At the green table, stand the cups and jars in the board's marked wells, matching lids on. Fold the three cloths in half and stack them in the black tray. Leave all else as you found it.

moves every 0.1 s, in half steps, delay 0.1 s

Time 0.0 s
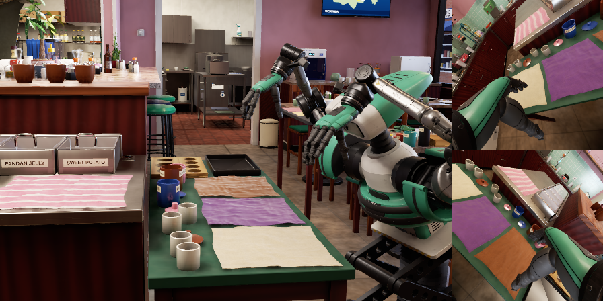C511 R533551660499600501408500461096t515488623i521606624m504606625r487607622l472604602e585548736 L565568568501600500592499538096t515512623i521394624m504394625r487393622l472396602e631553512

hold
B502499497
B508498488
B517495475
B525492464
L494502501 B531490456
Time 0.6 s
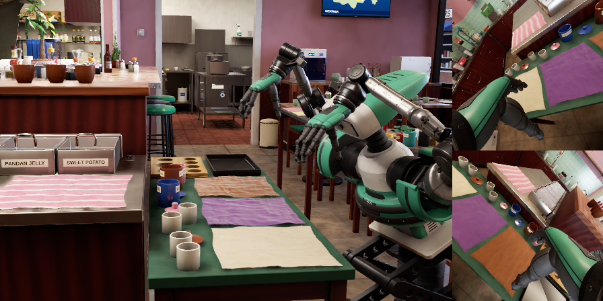C511 R531551665499600501406499466096t515488623i521606624m504606625r487607622l472604602e585548738 L558568572500600500594499534096t515512623i521394624m504394625r487393622l472396602e624553512

B534489451
B535488448
B533489450
B529490456
B523492465
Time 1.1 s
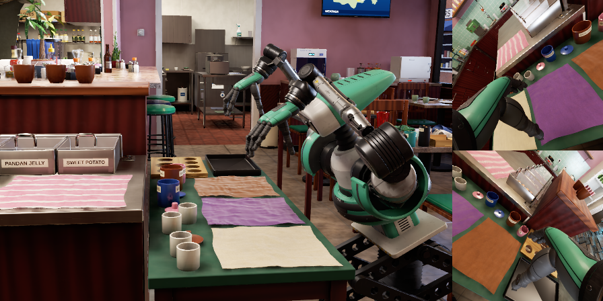C511 R518552687500600501402500482096t515488623i521606624m504606625r487607622l472604602e585548748 L530568590501600500598499517096t515512623i521394624m504394625r487393622l472396602e585553519

B516495476
hold
hold
hold
hold
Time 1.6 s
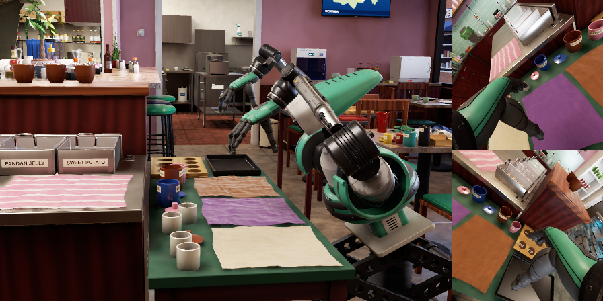C511 R516551694500600501401500488096t515488623i521606624m504606625r487607622l472604602e585548752 L522568596501600500599499512096t515512623i521394624m504394625r487393622l472396602e569553524

hold
hold
hold
hold
R502498500
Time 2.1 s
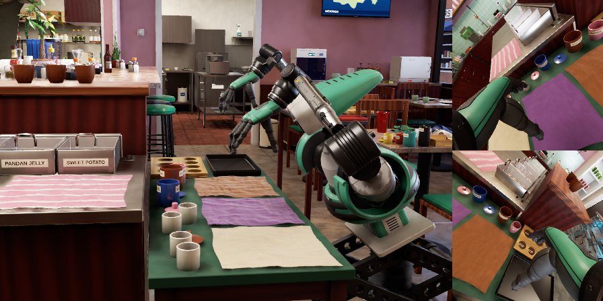C511 R516551694500600501401500488096t515488623i521606624m504606625r487607622l472604602e585548752 L522568596501600500599499512096t515512623i521394624m504394625r487393622l472396602e570553524

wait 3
Ri501500500r500494501l500499500
Ri502500500m501500500r500467498l502482507
Rm502500500r502438474l505451500
Ri502500500m502500500r502444453l507437475
Rr503467451l505454453
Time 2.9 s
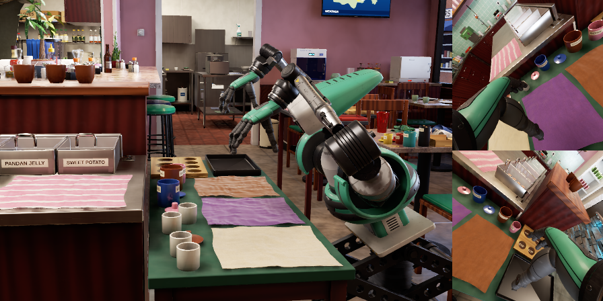C511 R516551694500600501401500488096t515488623i523605624m505606625r487572619l473584609e585548752 L522568596501600500599499512096t515512623i521394624m504394625r487393622l472396602e570553524

Rr502492471l503482460
Rl500499479
Rl501500496
Rr500501496l501501496 L500498484
L500496447
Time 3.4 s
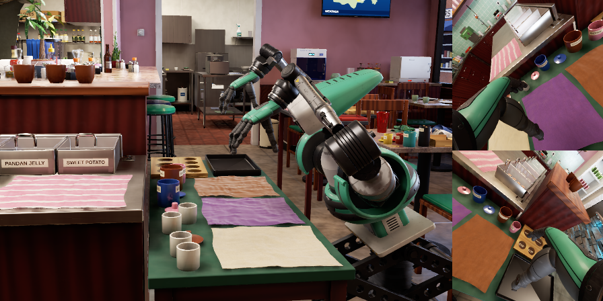C511 R516551694500600501401500488096t515488623i524605624m506606625r490539570l478538562e585548752 L522568596501600500599499512096t515512623i521394624m504394625r487393622l472396602e570553524

Rr500500498l500500499 L501494414
Rr500500499l500500499 L500494402
L500492402
Rl500501500 L500492403
L502492404e555534474
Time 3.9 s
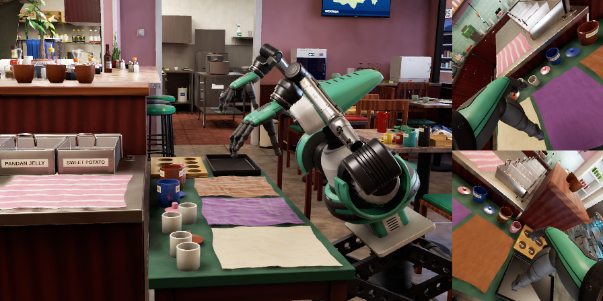C511 R516551694500600501401500488096t515488623i524605624m506606625r490540567l479539559e585548752 L521567577501600500599499512096t515512623i521394624m504394625r487393622l472396602e580562515

L500494403
L500492403500500502500
L500494403
L500494403
L502492404
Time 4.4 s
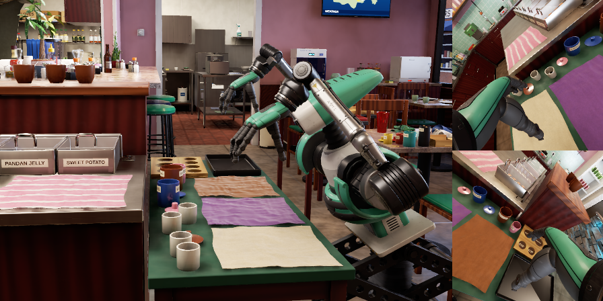C511 R516551694500600501401500488096t515488623i524605624m506606625r490540566l479539560e585548752 L521565553500600501599500512096t515512623i521394624m504394625r487393622l472396602e592572510

L500494420
L500496455
hold
hold
hold
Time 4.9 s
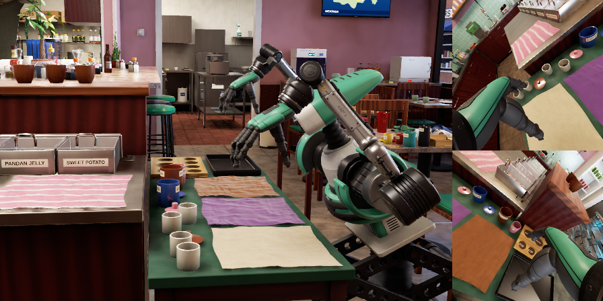C511 R516551694500600501401500488096t515488623i524605624m506606625r490540566l479539560e585548752 L521564537500600501599500512096t515512623i521394624m504394625r487393622l472396602e597575508

hold
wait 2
R499500504500502500500
R499502512498504501500
R497504522496506501500e508516510
R497506530491508502500e511522513
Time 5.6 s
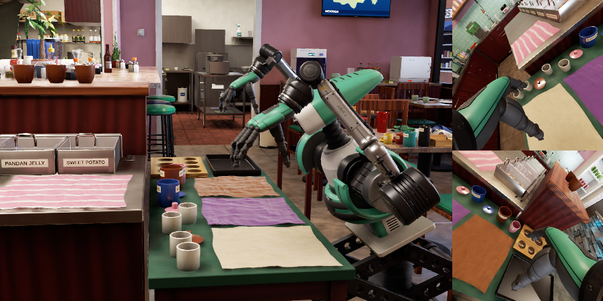C511 R516552694499600500401499489096t515488623i524605624m506606625r490540566l479539560e586549753 L521564537500600500599500512096t515512623i521394624m504394625r487393622l472396602e597575509

R496506536489512502500e513526515
R494512542489514502500e510534519
R492516545489514502500e510542521
R490522545487514503500e507548522
R488526542483512502500e503554521
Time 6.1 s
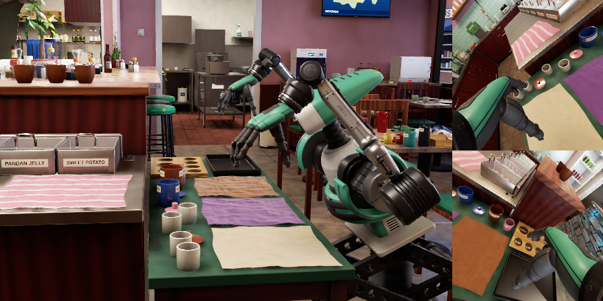C511 R514554703498600491400497499096t515488623i524605624m506606625r490540566l479539560e588556757 L521564537500600500599500512096t515512623i521394624m504394625r487393622l472396602e597575509

R488530536484512500500e496556519
R484536527484510498500e486558517
R478538513486506499500e478558515 L500500500
R477538503487504501500e471556512
R476536488490500500500e461552507
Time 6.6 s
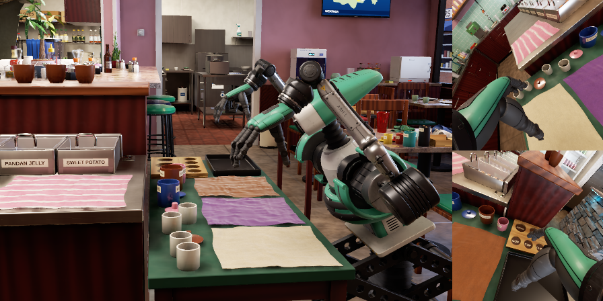C511 R510563710496597477400498508096t515488623i524605624m506606625r490540566l479539560e586571762 L521564537500600500599500512096t515512623i521394624m504394625r487393622l472396602e597575509

R473534473492498500500e452544503
R470534460494494501500e445538498
R473526449498492501500e440532492
R475520439501490502500
R479512431505490505500e421516480
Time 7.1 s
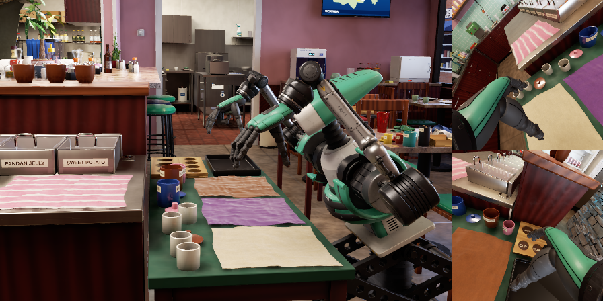C511 R503571703496596471400498505096t515488623i524605624m506606625r490540566l479539560e573582762 L521564537500600500599500512096t515512623i521394624m504394625r487393622l472396602e597575508

R482514428509490504500e444490483
R488508429513490507500e462468485 Le496504501
R493504431514490509500e461466483
R496504437514492509500e459470480
R497500444514494509500e460468478
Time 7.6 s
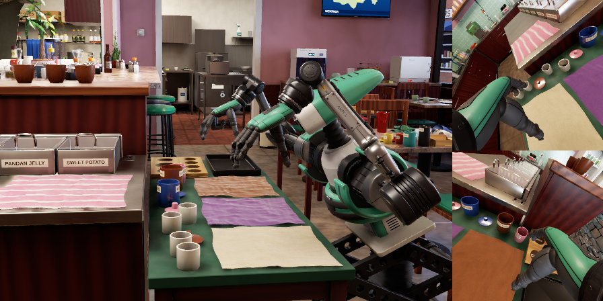C511 R499574685493598479400492496096t515488623i524605624m506606625r490540566l479539560e558580757 L521564537500600500599500512096t515512623i521394624m504394625r487393622l472396602e597576508

R499502451516494510500e468468478
R500500457516496510500e474466480 Le500502500
R502500466515498507500e480468481
R500504473513498507500e485476484
R499498479509498506500e492478490
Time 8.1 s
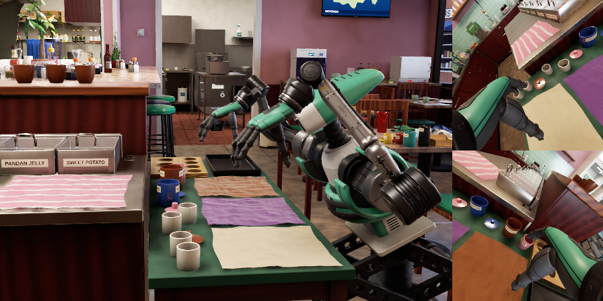C511 R498574674486599493402486490096t515488623i524605624m506606625r490540566l479539560e550572752 L521565537500600500599500512096t515512623i521394624m504394625r487393622l472396602e596576508

R503498486507498506500e496484493
R504498493e497488493
hold
hold
hold
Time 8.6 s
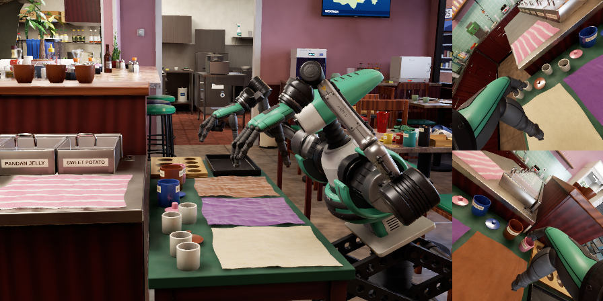C511 R498574670483598498402483488096t515488623i524605624m506606625r490540566l479539560e549569750 L521564537500600500599500512096t515512623i521394624m504394625r487393622l472396602e596576508

hold
hold
hold
R485500466500500498500t500505501i500492501m500495500
R468502433501500496500
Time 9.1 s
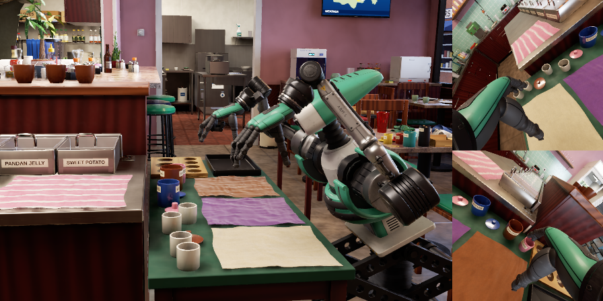C511 R498574671483598498402483488096t515488623i524605624m506606625r490540566l479539560e549569750 L521564537500600500599500512096t515512623i521394624m504394625r487393622l472396602e596576508

R459502412501500494500t500504501m500495500
R458502414t500505500m500495500
R462500417499500496500t500508501i500497500m500497500r500500499l500500499
R462502417499500496500t500503500i499500500e454476426
R460502415499500496500i500501500m500499500e460476425
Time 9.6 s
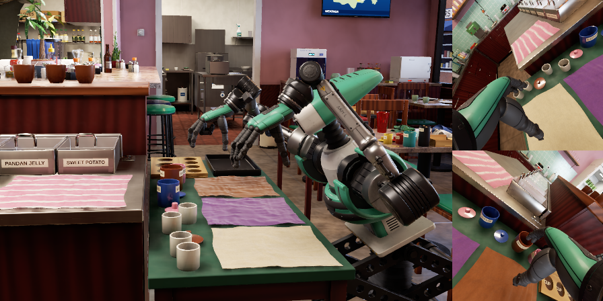C511 R489574651487599499402487488086t515496624i524597625m506599625r490540566l479539560e534563734 L521564537500600500599500512096t515512623i521394624m504394625r487393622l472396602e596576508

R460502415500500498500e464480424
R460500417500500498500l500500501e466486418
R459504419499500496500r500500501e471488420
R455512428499500494500
R452520442499500494500
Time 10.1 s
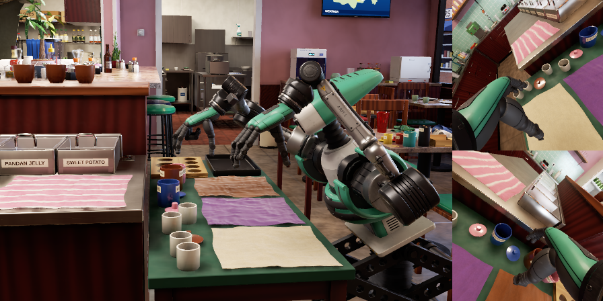C511 R479575630491600499401491488086t515497624i524598625m506598625r490540566l479539560e525558713 L521564537500600500599500512096t515512623i521394624m504394625r487393622l472396602e596576508

R450526449499500494500
R448526451499500494500
R448526449499500494500
R451524454499500494500
R470516470
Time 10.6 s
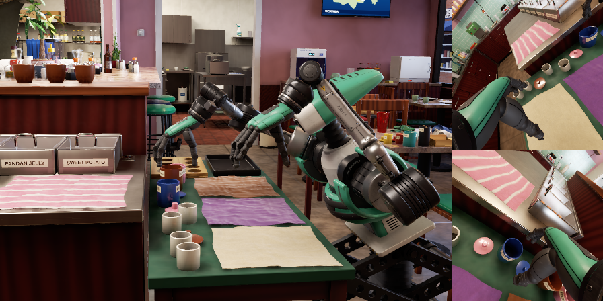C511 R466581616498600500401498488086t515496624i524598625m506598625r490540566l478539560e520560696 L521564537500600500599500512096t515512623i521394624m504394625r487393622l472396602e597575508

R488506489500500500500
hold
hold
hold
hold
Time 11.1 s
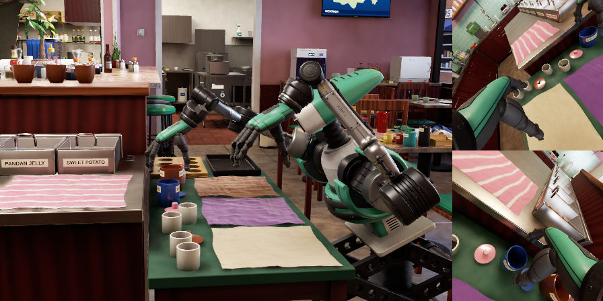C511 R462583612500600500401500488086t515496624i524598625m506598625r490540566l478539560e519561691 L521564537500600500599500512096t515512623i521394624m504394625r487393622l472396602e597575508

R500506500t500503500i500497500m500497500
R498514500t500505501i500498500m500498500r500500499l500500499
R498520500t500517501i499492501m500492500r500500498l500500498
R498520500t500501500i500499500m500499500r499500500l501500500
R500520500t500510500i500494501m500494500r500500499l501500499
R500518500t500493499i500501499m500501500r500500501l500500501e499502504
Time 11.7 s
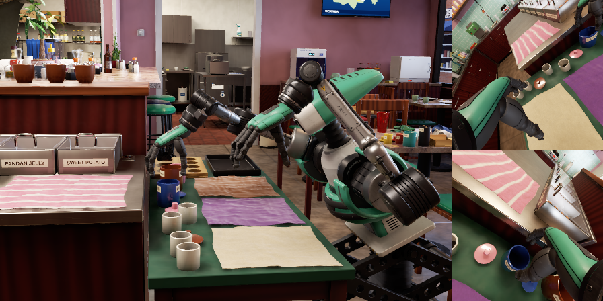C511 R462587612500600500401500488070t515507625i523592626m506592625r490540565l479539559e519563691 L521564537500600500599500512096t515512623i521394624m504394625r487393622l472396602e597575508

R500522500
R500524500
R500528500
R500526502
R498528501
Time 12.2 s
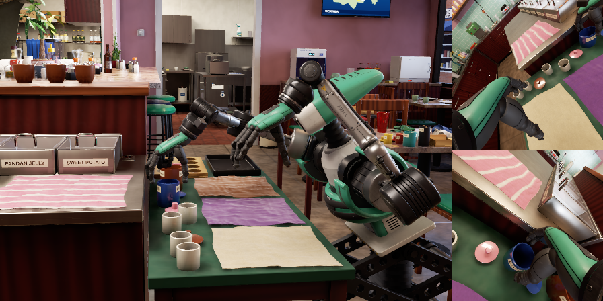C511 R462593612499600500401499488076t515501624i523593625m506592625r490540566l478539560e518565693 L521564537500600500599500512096t515512623i521394624m504394625r487393622l472396602e597575508

R496526501m501502500
R494524501
hold
Rm500504499
Rm500505499
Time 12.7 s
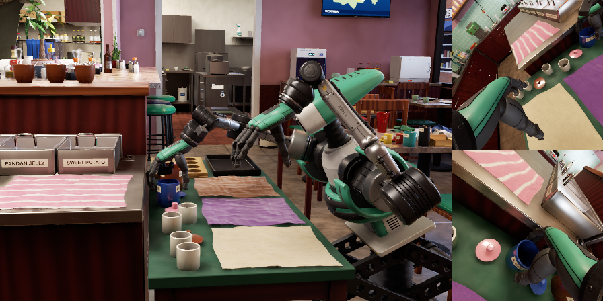C511 R462597612498600500401498488076t515501624i523593625m507590626r490540566l478539560e518567694 L522564537500600500599500512096t515512623i521394624m504394625r487393622l472396602e597575508

Rm500506499
Rt500505500i500494500m500496499
hold
Rt500505500i500494500m500495500
Rt500505500i500494500m500495500
Rt500505500i500494500m500495500
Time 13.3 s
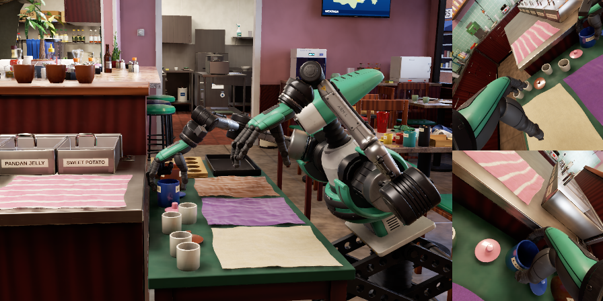C511 R461597612498600500401498488065t515505624i523587625m506584625r490540566l478539560e518567694 L521564537500600500599500512096t515512623i521394624m504394625r487393622l472396602e597575508

Rt500505500i500494500m500495500
Rt499500500i500495500m499500500
Rt500504500i500498500m500499500
Rt500513500i500495500m500495499r500501498l501500498
Rt501522498i500492500m500491498r500500497
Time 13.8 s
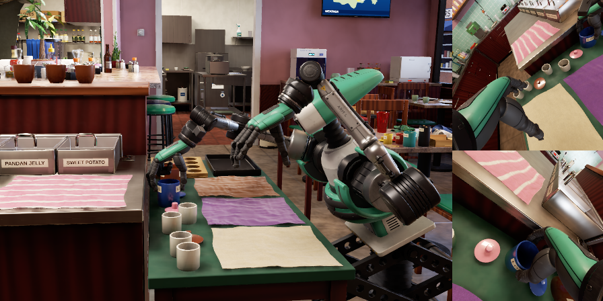C511 R461598612499600500401499488059t515507624i523581625m506581625r490540566l478539560e518567694 L521564537500600500599500512096t515512623i521394624m504394625r487393622l472396602e597575508

Rt502524497i499490499m500490497l501500497
Rt502523497i499488499m500489498r500500497
Rm500488498r500500497l500500498
Rr500500497l500500498
Rr500500497l500500498
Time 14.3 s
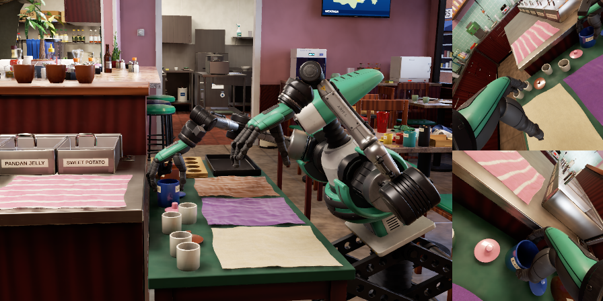C511 R461598612500600500401500488055t515510624i524581625m506580625r490540562l479540556e518567694 L521564537500600500599500512096t515512623i521394624m504394625r487393622l472396602e597575508

hold
R502490500t501523497r500501497l500501498
R502480500
R502472500
R504472501r499501498l500501498
R504472501
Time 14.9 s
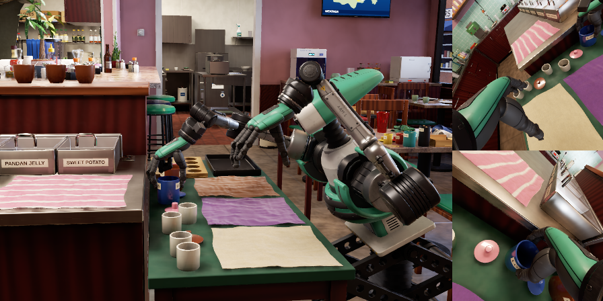C511 R461595612500600500401500488055t515510625i524581625m506580626r491541558l479541553e518566693 L521564537500600500599500512096t515512623i521394624m504394625r487393622l472396602e597575508

R503470503
R512458509r500502499e507476504
R523444518e509470512
R528434523e514466518
R527436527500502500500e512472517
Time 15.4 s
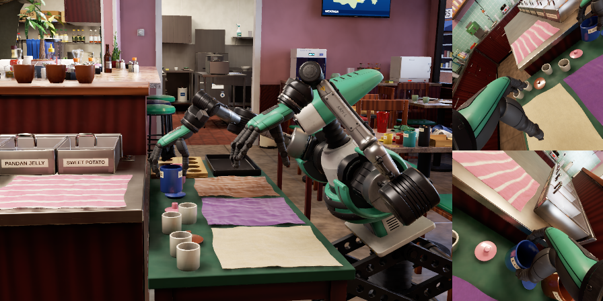C511 R464585614500600500401500488055t515510625i524581625m506580626r490543556l478541551e519561694 L521564537500600500599500512096t515512623i521394624m504394625r487393622l472396602e596575508

R519454552500510500500e511480533
R511478576500520500500
R501496595500526498500
R501494595500528498500
R503494593500528498500
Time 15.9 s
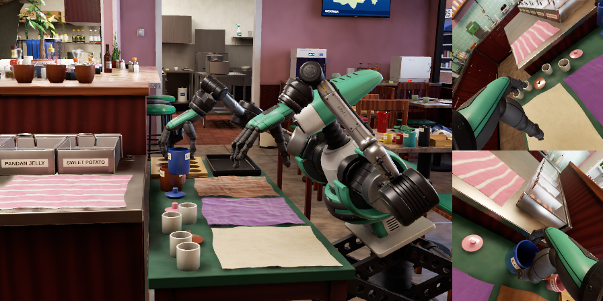C511 R468576628499600499400499500055t515510625i524581625m506580626r490543556l478541551e522558704 L521564537500600500599500512096t515512623i521394624m504394625r487393622l472396602e596576508

R503494593502528500500e519498558
R503496593502528500500e522498556
R501496595500528498500e521502552
R493500595500528498500e518508547
R482506594502528499500e519508543
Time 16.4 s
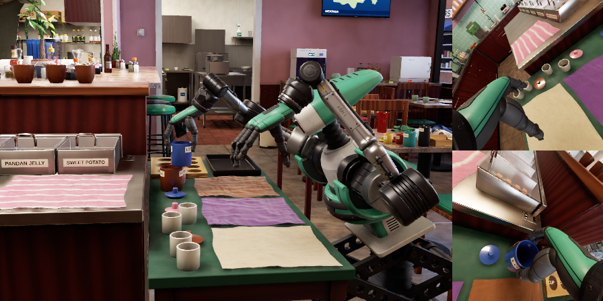C511 R468575652500600499403500524055t515510625i524581625m506580626r490543556l478541551e527559719 L521564537500600500599500512096t515512623i521394624m504394625r487393622l472396602e596576508

R479510592502528500500
R476514593500528500500
R476512593500528500500
R478512594500528500500
R478510594502528500500e516510528
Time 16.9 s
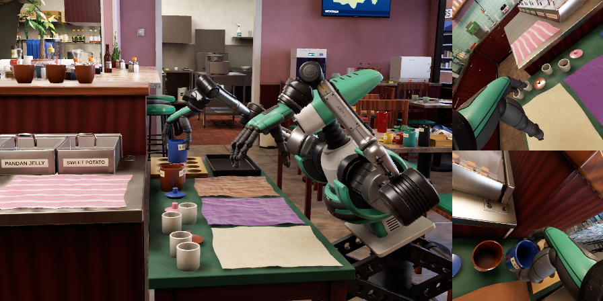C511 R463578676500600499412500547055t515510625i524581625m506580626r490543556l478541551e531562730 L521564537500600500599500512096t515512623i521394624m504394625r487393622l472396602e596576508

R477512591502526499500e517504524
R474520578502518500500
R473528566500508500500
R470532557
R471532553
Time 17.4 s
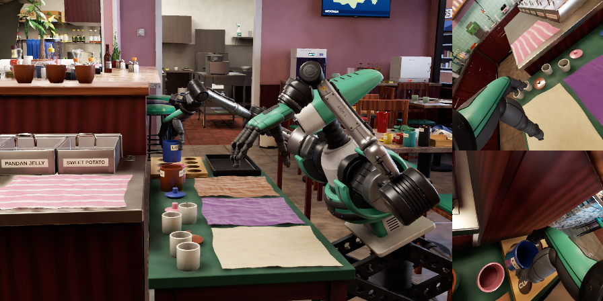C511 R456583697500600500422500562055t515510625i524581625m506580626r490543556l478541551e535565736 L521564537500600500599500512096t515512623i521394624m504394625r487393622l472396602e596576508

R482524535
R493518515
R498512501
R500512502
R500508502
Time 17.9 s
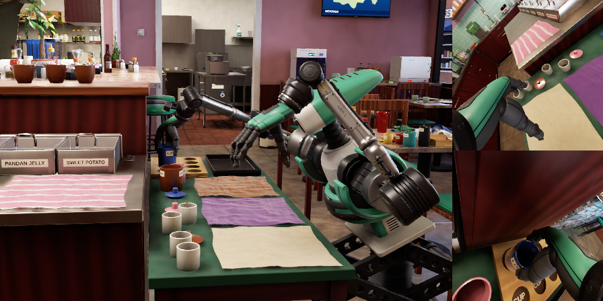C511 R452589704500600500422500562055t515510625i524581625m506580626r490543556l478541551e536569739 L521564537500600500599500512096t515512623i521394624m504394625r487393622l472396602e596576508

hold
hold
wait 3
R500496498
hold
R502496500
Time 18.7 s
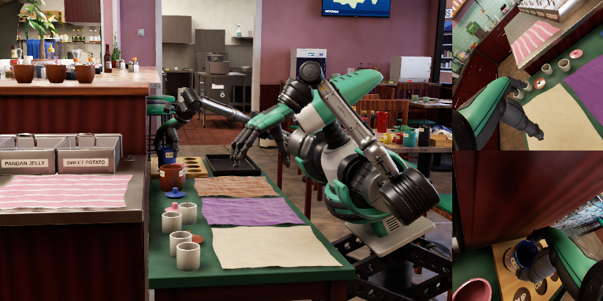C511 R452590704500600500422500562055t515510625i524581625m506580626r490543556l478541551e536569739 L521564537500600500599500512096t515512623i521394624m504394625r487393622l472396602e596576508

hold
hold
hold
R500502500
R498506500
R498508500
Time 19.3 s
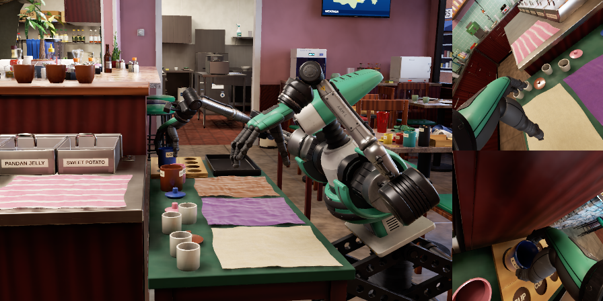C511 R452590704500600500422500562055t515510625i524581625m506580626r490543556l478541551e536569739 L521564537500600500599500512096t515512623i521394624m504394625r487393622l472396602e596576508

R498508500
R500508500
R502508500
R502508500
R502510500
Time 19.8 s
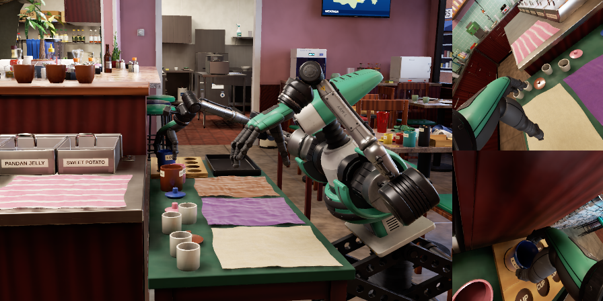C511 R452593704500600500422500562055t515510625i524581625m506580626r490543556l478541551e536571740 L521564537500600500599500512096t515512623i521394624m504394625r487393622l472396602e596576508

R500510500
R500510500i498487498
hold
hold
R502498500
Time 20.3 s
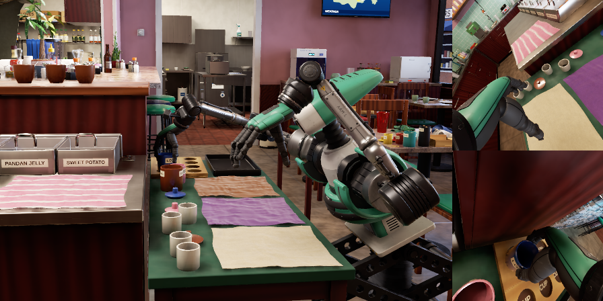C511 R451595704500600500422500562055t515510625i523581625m506579626r490543556l478541551e536572740 L521564537500600500599500512096t515512623i521394624m504394625r487393622l472396602e596576508

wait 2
Rt501512499i499494500m500494499
R500500500t500501500i500500501m500499500
Rt500499500i500501500m500501500
Rt500499500i500502500m500502500
Rt500499500i500502499m500502500
Rt500498500i500503500m500503500
Rt500492500i500508500m500510500r500498504l500499502
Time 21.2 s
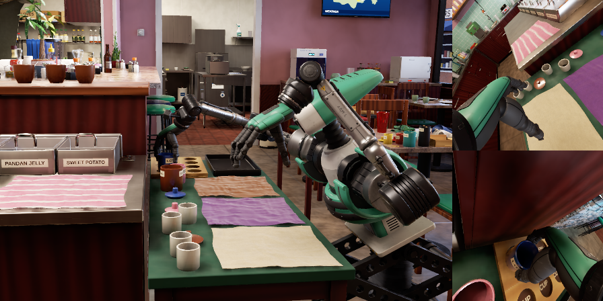C511 R452596704500600500422500562061t515507624i523583625m506582626r490543556l478541551e536572740 L521564537500600500599500512096t515512623i521394624m504394625r487393622l472396602e596576508

Rt500493500i500508500m500510500r500499504l501498505
Rt500497500r500498507l500499504
hold
Rr500500503l500500502
Rr500500502
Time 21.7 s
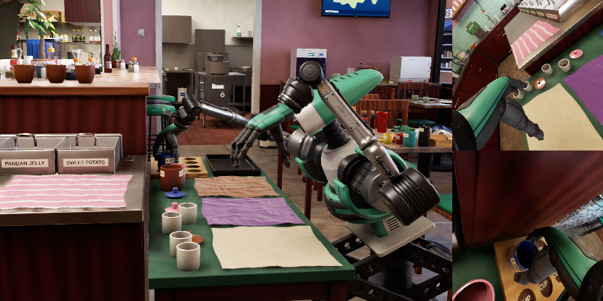C511 R451596704500600500422500562075t515501625i523592625m506592626r490541563l478540556e536572740 L521564537500600500599500512096t515512623i521394624m504394625r487393622l472396602e596576508

Rr500500502
Rl500500502
Rr500500502
hold
Rl501500501
hold
Rr500499500
R502496500t500497500i500503500m500503500l500499501
R502486500t500494500i500507500m500507500
R502474500
R500466500t500496500e497482495
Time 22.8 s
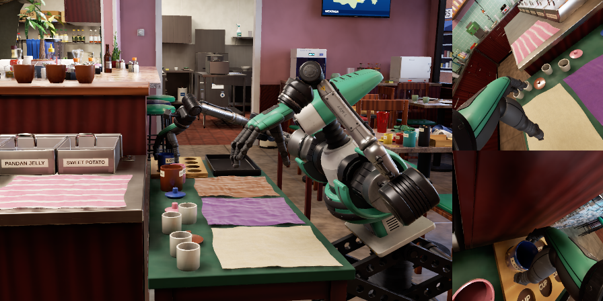C511 R452595704500600500422500562081t515499625i523595625m506595626r490540566l479539560e536571740 L521564537500600500599500512096t515512623i521394624m504394625r487393622l472396602e596576508

R500466498e500480492
R500464498
R503466495500498500500
R511468470500492500500
R520472441500488500500
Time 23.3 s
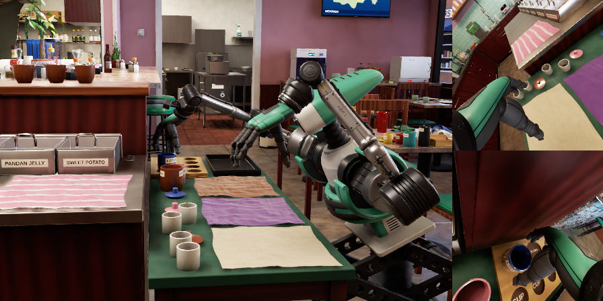C511 R452586704500600500421500562089t515495625i523599625m506599626r490540566l478539560e536567738 L521564537500600500599500512096t515512623i521394624m504394625r487393622l472396602e596575508

R524472423500484500500
R524474421500482500500
R518486420500482500500e484484472
R513498419500484500500e484484470
R511504418500484500500
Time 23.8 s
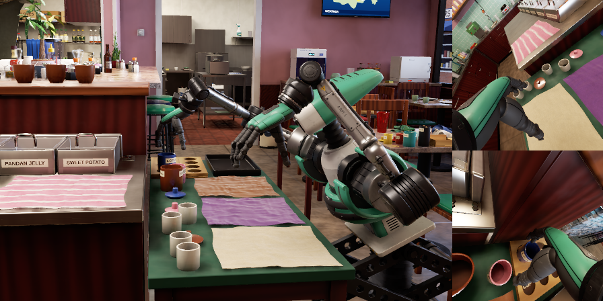C511 R457580686500600500414500551089t515495625i523599625m506599626r490540566l478539560e533564733 L521564537500600500599500512096t515512623i521394624m504394625r487393622l472396602e596576508

R510506420500484500500
R510504420498484500500
R510506420498484500500
R511506418500484500500
R509506424500484500500e484490461
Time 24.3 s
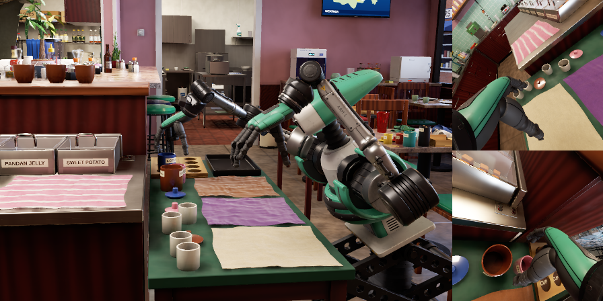C511 R459582666500600500408500538089t515495625i523599625m506599626r490540566l478539560e528563724 L521564537500600500599500512096t515512623i521394624m504394625r487393622l472396602e596576508

R505502450
hold
hold
hold
hold
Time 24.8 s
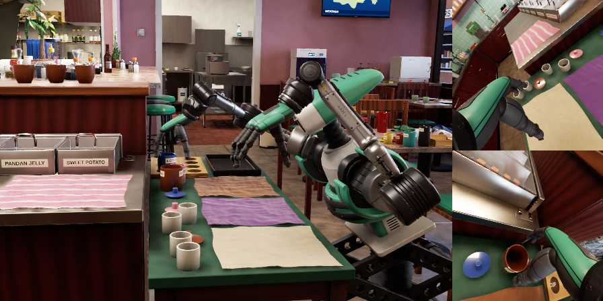C511 R461582656500600500405500532089t515495625i523599625m506599626r490540566l478539560e525561718 L521564537500600500599500512096t515512623i521394624m504394625r487393622l472396602e597575508

R500510500
R500522500
R500532502
R498530501
R500528500
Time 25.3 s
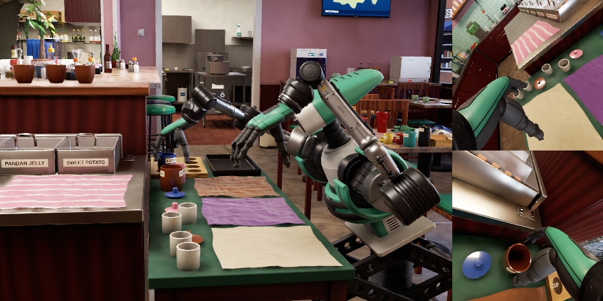C511 R460586656500600500405500532089t515495625i523599625m506599626r490540566l478539560e525563719 L521564537500600500599500512096t515512623i521394624m504394625r487393622l472396602e597575508

R500526500
R500524500
R500526500
R502526500
R502524500
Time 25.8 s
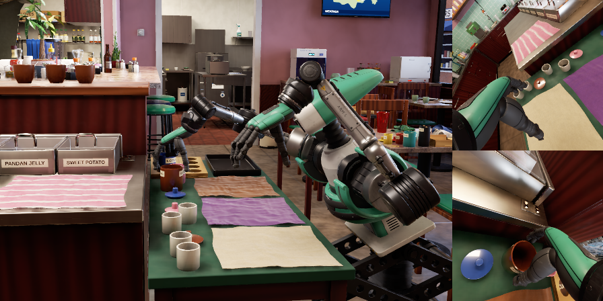C511 R460593655500600500405500532089t515495625i523599625m506599626r490540566l478539560e525566721 L521564537500600500599500512096t515512623i521394624m504394625r487393622l472396602e597575508

R502514500
hold
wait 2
Rt500505500i500495500m500496500
hold
Ri500495500m500496500
